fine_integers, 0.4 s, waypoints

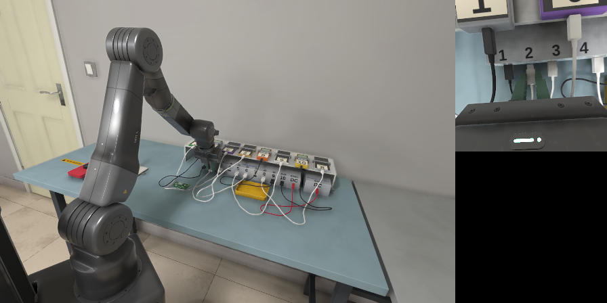R 538 227 37, 33 21 -92, 55 -83 0, 15. Base. Camera 44 -508 505, 57 72 -40, 80 -60 5
53844,22727,3654,-28449,-8619,-5793,1459,0,0,0

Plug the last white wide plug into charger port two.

54924,23459,3759,-28372,-8581,-5985,0,-5,-2,0
